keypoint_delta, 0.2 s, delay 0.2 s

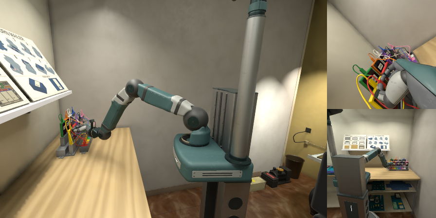R -574 348 968, -97 5 -25, -25 2 97, 1, tips 17 36 107, 18 58 109, 7 45 63. Base. Camera 501, 1 20 98, 100 -3 0

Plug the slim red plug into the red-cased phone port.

R496500499499500504502500495t501504498i501495498m500499502 B500500500
